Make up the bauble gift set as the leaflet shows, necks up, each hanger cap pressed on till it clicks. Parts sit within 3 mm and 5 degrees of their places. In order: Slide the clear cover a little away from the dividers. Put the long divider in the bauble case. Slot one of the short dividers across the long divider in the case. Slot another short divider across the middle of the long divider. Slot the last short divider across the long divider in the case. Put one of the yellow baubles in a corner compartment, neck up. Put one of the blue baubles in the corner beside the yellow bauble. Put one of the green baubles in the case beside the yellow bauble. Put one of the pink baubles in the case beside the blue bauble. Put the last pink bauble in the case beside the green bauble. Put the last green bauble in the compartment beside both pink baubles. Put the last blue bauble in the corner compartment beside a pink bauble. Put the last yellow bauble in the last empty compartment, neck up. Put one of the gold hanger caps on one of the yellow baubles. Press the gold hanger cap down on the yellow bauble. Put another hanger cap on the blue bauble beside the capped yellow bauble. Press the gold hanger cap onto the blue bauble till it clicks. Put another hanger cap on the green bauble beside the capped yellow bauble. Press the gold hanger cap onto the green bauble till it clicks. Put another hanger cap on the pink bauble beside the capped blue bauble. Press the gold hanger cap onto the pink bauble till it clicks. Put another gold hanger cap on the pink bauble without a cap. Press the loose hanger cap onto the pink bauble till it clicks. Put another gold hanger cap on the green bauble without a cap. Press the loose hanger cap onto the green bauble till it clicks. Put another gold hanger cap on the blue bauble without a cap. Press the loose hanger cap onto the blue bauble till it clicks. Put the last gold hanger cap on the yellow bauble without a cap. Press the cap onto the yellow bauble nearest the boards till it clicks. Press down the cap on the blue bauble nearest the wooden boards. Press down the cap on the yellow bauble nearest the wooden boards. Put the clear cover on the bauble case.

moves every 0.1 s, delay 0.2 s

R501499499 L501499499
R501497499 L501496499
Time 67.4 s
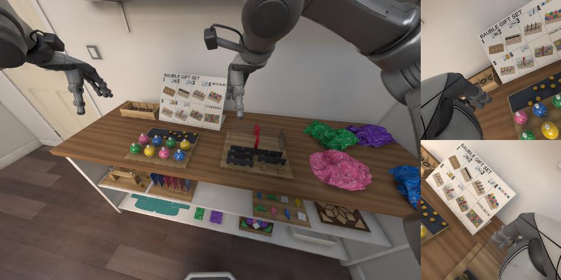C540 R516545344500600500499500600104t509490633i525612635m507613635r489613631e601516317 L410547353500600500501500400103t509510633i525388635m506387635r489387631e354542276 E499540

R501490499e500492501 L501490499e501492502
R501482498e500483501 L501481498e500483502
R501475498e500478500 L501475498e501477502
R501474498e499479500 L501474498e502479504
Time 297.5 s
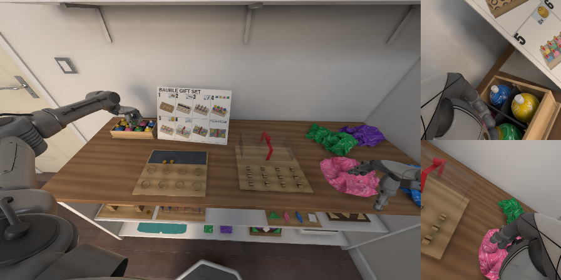C543 R622603307500600500524500597104t509490633i525612635m506613635r489613631e649524207 L388625421500600500449500414000t518458622i519440624m507453580r489456571e372560314 E514542

L500508499t500497499i501505497m500500498r500500497
L500509499i501506497m500500497
L500510498t500497499m500500497r500500497
Lm500500497r500499497
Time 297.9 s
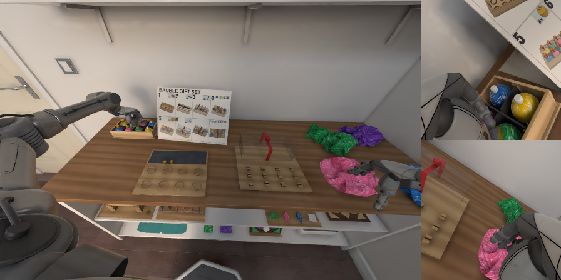C543 R621604308500600500524500597104t509490633i525612635m506613635r489613631e649524208 L388626421500600501449501414000t518457622i519440624m507453579r489456570e372560315 E514542

hold
hold
L499505498
L499502498t500497500i500503499m500500499
L499501499t500499500i500501500m500500499
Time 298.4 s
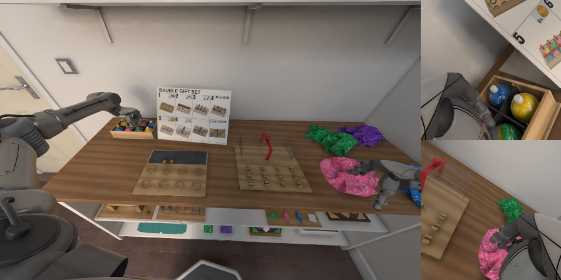C542 R621604308500600500524500597104t509490633i525612635m506613635r489613631e649525208 L388626422500600501449501414000t518458621i519441623m507453575r489455566e372561315 E514542

L499500498t500501500i500499500m500500501
L500500498m500500501
Lt500502500i500498500
L500499499
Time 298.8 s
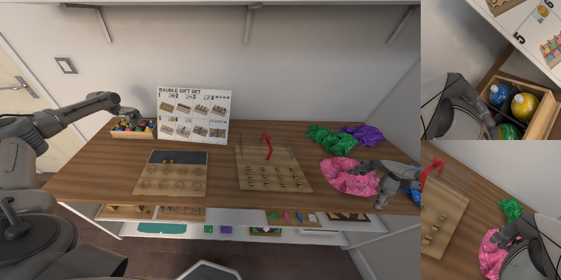C543 R622603308500600500524500597104t509490633i525612635m506613635r489613631e649524207 L388626421500600500449500414000t518458621i519441623m507453575r489455566e372560314 E514542

L500497499t499504500i499496501
L500490499t499509500i499492500m500500501r500501502
L502483496500501500500t498511500i498489500m500500502r500501503
L511480486500502500500t499508501m500500502r500501504
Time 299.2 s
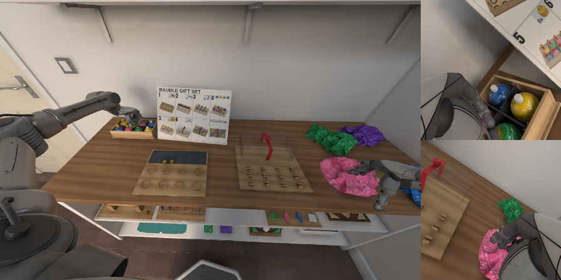C543 R622603308500600500524500597104t509490633i525612635m506613635r489613631e649524207 L388626421500600500449500414000t518460621i519439623m507453576r489455566e372560314 E514542

L521482475500504500500m500500502
L528492465500504500500m500500503r500500502e483483479
L532502461500504499500t500501500e484485477
L534508460499504499500e488488482
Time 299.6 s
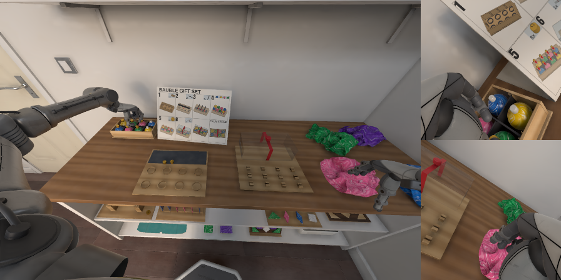C543 R622603307500600500524500597104t509490633i525612635m506613635r489613631e649524207 L393619415500600500446500416013t516470622i518428623m507453578r489457570e368555309 E514542

L534511460499504499500
L534512461500504499500
L533512460500504499500
L533513460499504499500
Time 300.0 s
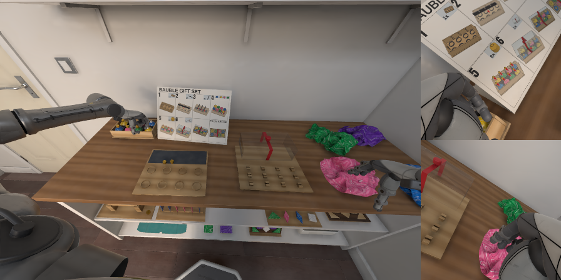C543 R622603308500600500524500597104t509490633i525612635m506613635r489613631e649524207 L407621399500600500442500419014t516471622i518427623m507453580r489456571e361548300 E514542

L533513460499503499500
L534513461500503499500
L533512461500504499500
L531511462499504499500
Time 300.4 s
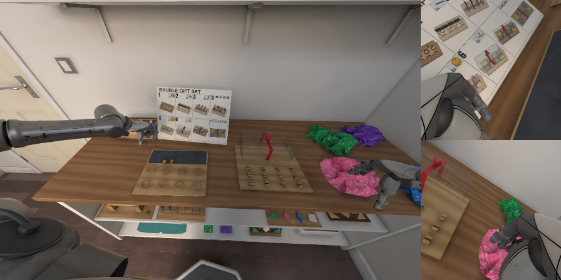C543 R622603308500600500524500597104t509490633i525612635m506613635r489613631e649524208 L421627382500600500438500422015t516471622i518427623m507453580r489456571e358547294 E514542

L528510465499503500500
L522508474500503500500
L515505483
L507503491
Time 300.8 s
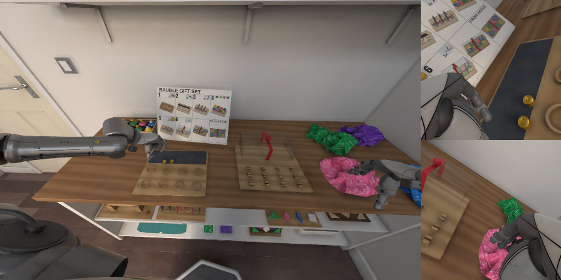C543 R622603308500600500524500597104t509490633i525612635m506613635r489613631e649524208 L434632367500600500434500425015t516471622i518427623m507453580r489456571e357551292 E514542

L502501496
hold
hold
L503505499
